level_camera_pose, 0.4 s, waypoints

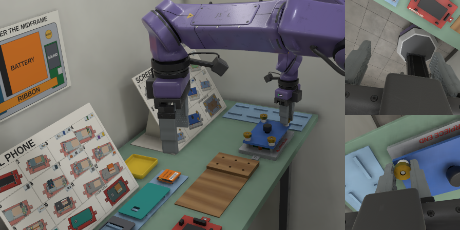R 349 732 1449, 0 100 1, -67 0 -74, 25. L -23 408 777, 0 100 0, 21 0 98, 94. Base. Camera 803, -3 43 90, 100 7 0
R587683612500600501433500426025 L494602444500600500521500598094 B500500500

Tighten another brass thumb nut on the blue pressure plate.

R587683612500600501432500426038
